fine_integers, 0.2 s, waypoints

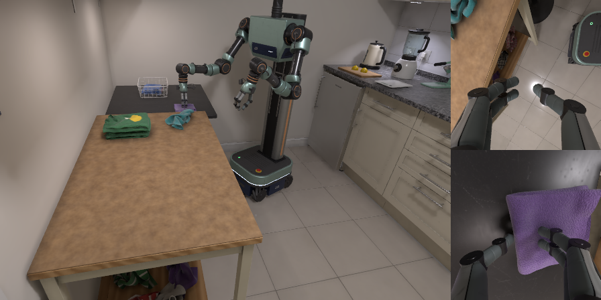R 599 -227 -14, 6 13 -99, 41 90 15, 39, tips 0 -29 146, 12 27 147, -12 27 146. L 518 262 118, 23 -18 -96, -97 0 -23, 22, tips 0 20 145, 12 -19 146, -12 -19 146. Base. Camera 1434 1283 632, -54 -67 -50, -80 60 5
59938,-22659,-1392,6555,30314,2209,3885,0,-2863,14561,1151,2735,14651,-1151,2730,14647,51815,26238,11769,-21420,21971,-4509,2243,0,2038,14510,1152,-1925,14640,-1151,-1904,14629,0,0,0

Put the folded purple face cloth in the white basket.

59928,-22637,-1592,6557,30314,2194,3900,0,-2874,14558,1152,2756,14653,-1152,2759,14651,51815,26227,11769,-21422,21972,-4510,2201,0,2077,14569,1152,-1981,14698,-1151,-1952,14648,-1,4,6
